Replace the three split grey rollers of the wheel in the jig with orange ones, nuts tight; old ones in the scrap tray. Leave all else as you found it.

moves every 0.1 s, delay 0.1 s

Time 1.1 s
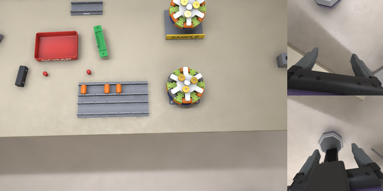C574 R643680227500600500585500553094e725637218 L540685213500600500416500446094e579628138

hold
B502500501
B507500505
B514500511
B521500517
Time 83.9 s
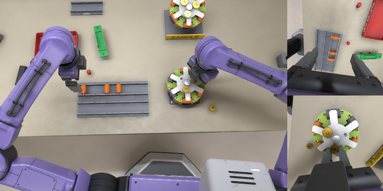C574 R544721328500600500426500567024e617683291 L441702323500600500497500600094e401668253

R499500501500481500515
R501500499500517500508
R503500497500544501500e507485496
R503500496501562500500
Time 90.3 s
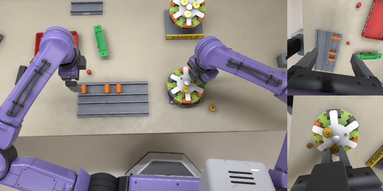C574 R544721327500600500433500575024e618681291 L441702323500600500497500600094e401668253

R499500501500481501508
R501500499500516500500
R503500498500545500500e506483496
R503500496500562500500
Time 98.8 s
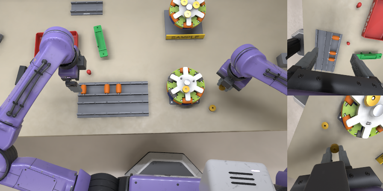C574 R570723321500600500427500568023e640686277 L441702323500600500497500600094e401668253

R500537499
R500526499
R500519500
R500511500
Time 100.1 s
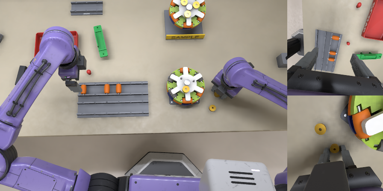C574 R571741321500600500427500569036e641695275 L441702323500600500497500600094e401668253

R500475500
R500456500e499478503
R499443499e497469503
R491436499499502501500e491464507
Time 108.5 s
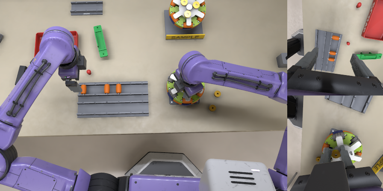C574 R532721316500600500450500587029e612672291 L441702323500600500497500600094e401668253

R504500496500436500500
R505500497500432500500e502532504
R506500499500432500500e501531503
R506500500500432500500e501530502
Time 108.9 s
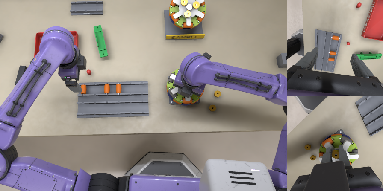C574 R534721315500600500405500530024e613680292 L441702323500600500497500600094e401668253

R506500501500432500500e499528501
R505500502500436500500e497528501
R504500502500455500500
R501500501500481500508
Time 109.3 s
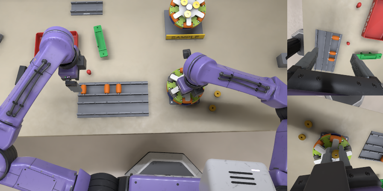C574 R536721315500600500412500452024e613690293 L441702323500600500497500600094e401668253

R498500499500517500500
R496500498500545500500e501482500
R495500499500562500500e503476499
R495500499500567500500e503473498
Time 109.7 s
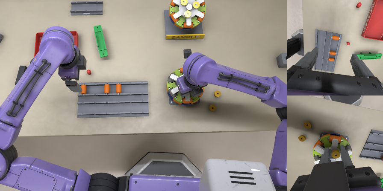C574 R535721315500600500402500483032e613687293 L441702323500600500497500600094e401668253

R495500501500568500500e500471498
R495499502500568500500e499470497
R495499503500568500500e499471496
R496500503500564501500e497473496
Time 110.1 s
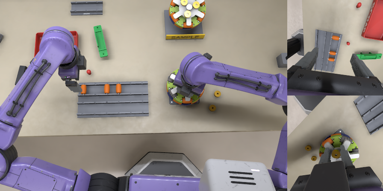C574 R533721315500600500415500553032e613680292 L441702323500600500497500600094e401668253

R497500503500545501500e498482497
R499500501500519500489
R501500499500483500500
R503500497500455500500e503519503
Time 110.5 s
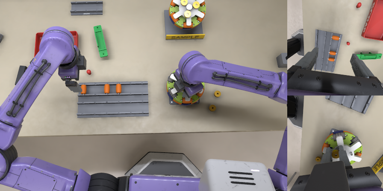C574 R532721316500600500449500586024e612672291 L441702323500600500497500600094e401668253

R505500496500438500500
R506500497500433500500e502531504
R506500498500432500500e501530503
R506500499500432500500e501531502
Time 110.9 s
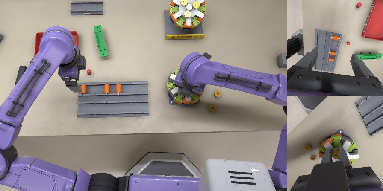C574 R534721315500600500405500530024e613680292 L441702323500600500497500600094e401668253

R506500501500432500500e499529501
R505500502500436500500e497527501
R503500502500455500500e496518501
R501500501500481500508
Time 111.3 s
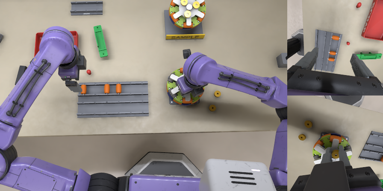C574 R536721315500600500412500452024e613690293 L441702323500600500497500600094e401668253

R498500499500517500500
R496500498500545500500e501482500
R495499499500562500500e502475499
R495499499500567500500e503474498
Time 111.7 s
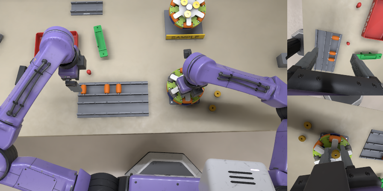C574 R535721315500600500404500473032e613689293 L441702323500600500497500600094e401668253

R495500501500568500500e502470497
R495499502500568500500e499471497
R495499503500568500500e499471496
R496499503500564500500e498474496
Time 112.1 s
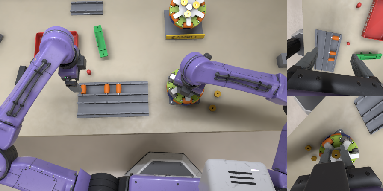C574 R533721315500600500415500553032e613679292 L441702323500600500497500600094e401668253

R497500503500545500500
R499500501500519500489
R501500499500483500500
R503499497500455501500e503520503
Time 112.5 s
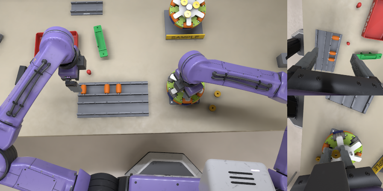C574 R532721316500600500445500584024e612673291 L441702323500600500497500600094e401668253

R505500497500438501500
R505500497500433500500e502531504
R506500498501432500500e501530503
R506500499501432500500e501530502
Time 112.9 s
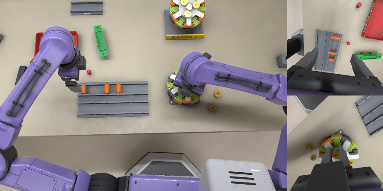C574 R534721315500600500405500531024e613680292 L441702323500600500497500600094e401668253

R506500501500432500500e500528501
R505500502500436500500e497528501
R503500502500455500500
R501500501500481500508
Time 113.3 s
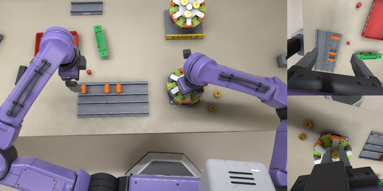C574 R536721315500600500412500452024e613690293 L441702323500600500497500600094e401668253

R498500499500516500500
R496500498500544500500e504481499
R495499499500562500500e502474499
R495499499500568500500e502471498
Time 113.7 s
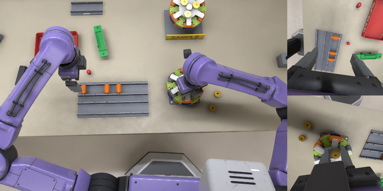C574 R535721315500600500404500472032e613689293 L441702323500600500497500600094e401668253

R495499501500568500500e499471498
R495500502500568501500e499471497
R495500503500568501500e499472496
R496500503500564501500e497473496
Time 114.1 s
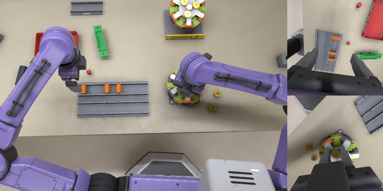C574 R533721315500600500421500562032e613677292 L441702323500600500497500600094e401668253

R498499503500545500500e497481497
R499499501
hold
hold
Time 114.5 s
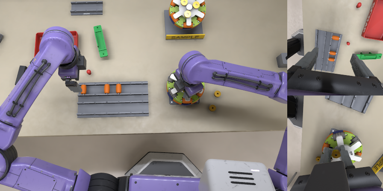C574 R532721316500600500451500587032e613672291 L441702323500600500497500600094e401668253

R500500500
R500500500500496500489
R501500499500477500500
R503500497500455500500e503519503
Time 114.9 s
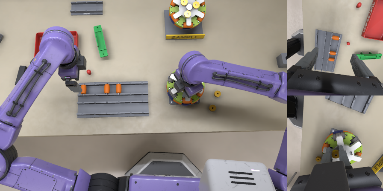C574 R532721316500600500449500586024e612672291 L441702323500600500497500600094e401668253

R505500497500439500500
R505500497500433500500e502530504
R506500499500432500500e502531503
R506500500500432500500e499532503
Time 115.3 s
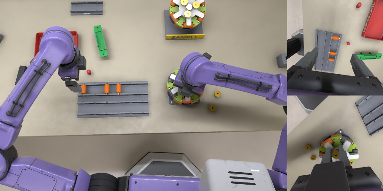C574 R534721315500600500405500531024e613679292 L441702323500600500497500600094e401668253

R506500501500432500500e500530501
R505500502500436500500e498526501
R504500502500455500500e499519500
R501500501500481500508
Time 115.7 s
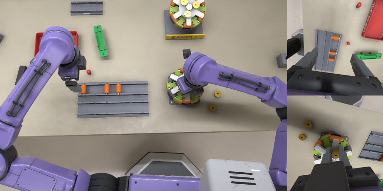C574 R536721315500600500415500447024e613691293 L441702323500600500497500600094e401668253

R498500499500516500500
R496500498500544500500e503480499
R495500498500562500500e502473499
R495500500500568500500e502473498
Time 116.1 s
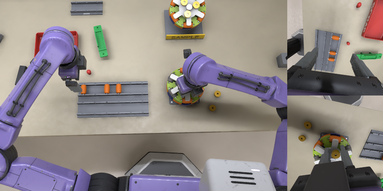C574 R535721315500600500404500472032e613689293 L441702323500600500497500600094e401668253

R495499501500568500500e499472498
R495500502500568500500e499472497
R495499503500568500500e498471496
R496499503500564501500e497473496
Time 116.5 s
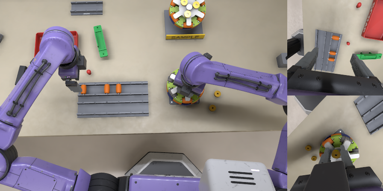C574 R533721315500600500415500553032e613679292 L441702323500600500497500600094e401668253

R497499502500545501500e498483497
R499500501500519500489
R501500499500483500500
R503500497500455500500e503518503
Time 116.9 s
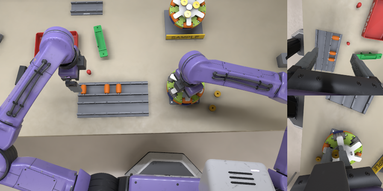C574 R532721316500600500445500584024e612673291 L441702323500600500497500600094e401668253

R504500497500438500500
R505500497500433500500e502529504
R506500498500432500500e502531503
R506500499500432500500e502532502
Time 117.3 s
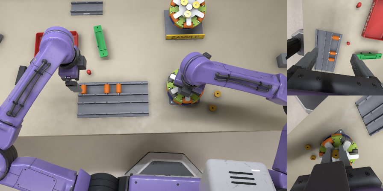C574 R534721315500600500405500531024e613679292 L441702323500600500497500600094e401668253

R506500501500432500500e500530501
R505500502500436500500e498526501
R503500502500455500500e497518501
R501500501500481500515
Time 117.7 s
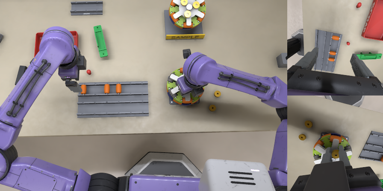C574 R536721315500600500415500447024e613691293 L441702323500600500497500600094e401668253

R498500499500516500508
R496500498500544500500e503481499
R495500498500562500500e502476499
R495499499500568501500e502473498
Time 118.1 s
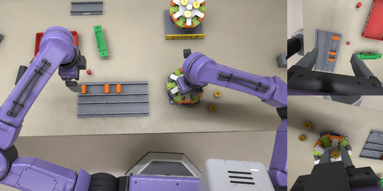C574 R535721315500600500402500482032e613686293 L441702323500600500497500600094e401668253

R495500501500568500500e502472497
R495500502500568500500e499472497
R495500503500568500500e498471496
R496499504500564500500e497474496
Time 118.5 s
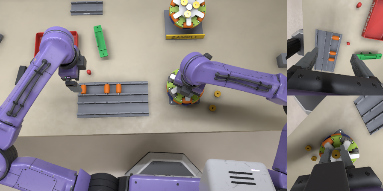C574 R533721315500600500415500553032e613679292 L441702323500600500497500600094e401668253

R498499503500545500500e499481496
R499499501500519500489
R501500498500483500500
R502500497500455500500e504519503
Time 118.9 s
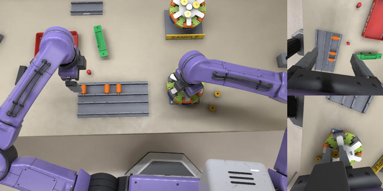C574 R532721316500600500449500586024e612672291 L441702323500600500497500600094e401668253

R504500496500438500500
R505499497500433500500e503530504
R506499498500432500500e503532503
R506500499500432500500e502530502
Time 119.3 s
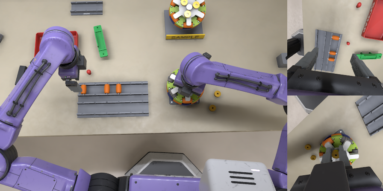C574 R534721315500600500405500530024e613679292 L441702323500600500497500600094e401668253

R506500501500432500500e500528502
R505500502500436500500e498526501
R503500502500455500500e497519501
R501500501500481500515
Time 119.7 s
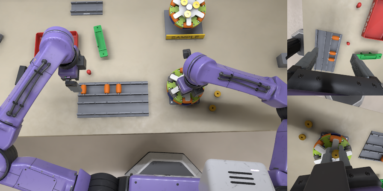C574 R536721315500600500412500452024e613689293 L441702323500600500497500600094e401668253

R498500499500516500508
R496500498500544500500e503481499
R495500498500562500500e502477499
R495499499500568501500e502475498
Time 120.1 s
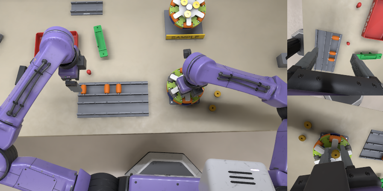C574 R535721315500600500404500472032e613688293 L441702323500600500497500600094e401668253

R495499501500568501500e501471497
R495500502500568500500e500469496
R495500503500568500500e497470496
R496499503500564500500e497474496
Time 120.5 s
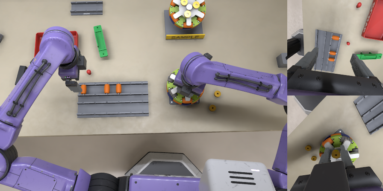C574 R533721315500600500415500553032e613678292 L441702323500600500497500600094e401668253

R498499503500545500500
hold
hold
hold
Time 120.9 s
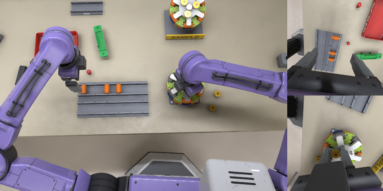C574 R532721316500600500451500587032e612671291 L441702323500600500497500600094e401668253

R500500500500500500500
hold
R500500499500496500489
R501500498500477500500
R503500497500454500500e504520503
